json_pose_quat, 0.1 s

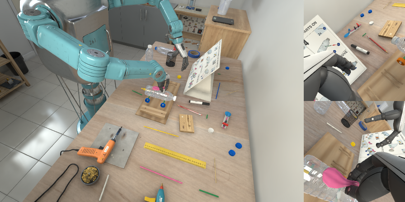R 535 0 880, 12 -1 -99, 24 97 2, 2, tips 16 38 123, 25 52 124, 6 58 125. L 553 204 934, -24 -11 -96, -96 16 22, 94, tips 16 7 124, 21 -101 126, 4 -101 126. Base. Camera 666 -668 1471, -19 67 -72, 94 34 7
{"right": {"position": [0.535, 0.000, 0.880], "rotation": [0.058, 0.119, 0.991, 0.004], "gripper": 0.002, "thumb": [0.016, 0.038, 0.123], "index": [0.025, 0.052, 0.124], "middle": [0.006, 0.058, 0.125]}, "left": {"position": [0.553, 0.204, 0.934], "rotation": [0.129, 0.648, -0.750, -0.036], "gripper": 0.094, "thumb": [0.016, 0.007, 0.124], "index": [0.021, -0.101, 0.126], "middle": [0.004, -0.101, 0.126]}, "base": [0.000, 0.000, 0.000]}

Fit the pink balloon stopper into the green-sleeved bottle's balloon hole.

{"right": {"position": [0.537, 0.013, 0.863], "rotation": [0.061, 0.119, 0.991, 0.005], "gripper": 0.000, "thumb": [0.019, 0.064, 0.112], "index": [0.021, 0.042, 0.119], "middle": [0.005, 0.045, 0.118]}, "left": {"thumb": [0.016, 0.008, 0.125], "index": [0.021, -0.101, 0.125], "middle": [0.004, -0.101, 0.125]}}
